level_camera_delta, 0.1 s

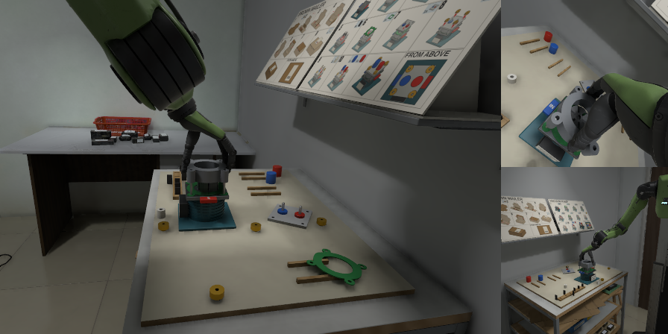R -91 228 708, 0 100 -2, 93 1 36, 88, tips 15 -5 125, 21 98 125, 4 98 125, -13 92 122. Base. Camera 1193, 2 30 95, 100 -7 0

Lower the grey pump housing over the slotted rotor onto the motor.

R498502500500500500485t500539501i499473501m501486500r500495500 B500500500
